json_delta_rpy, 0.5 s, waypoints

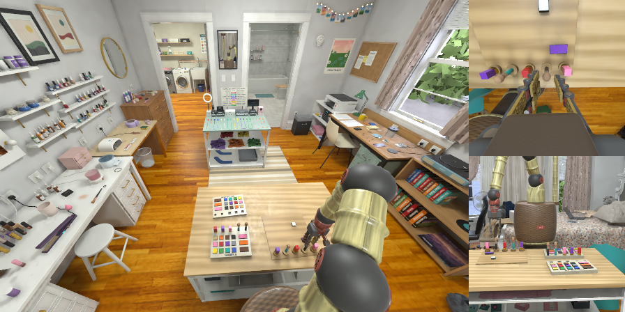R 350 -367 129, -1 0 -100, -17 -99 0, 34. Base. Camera 60 164 1092, 76 -20 -61, -25 -97 0

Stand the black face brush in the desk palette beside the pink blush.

{"arm": {"position": {"x": -0.5, "y": -0.2, "z": -22.2}}}
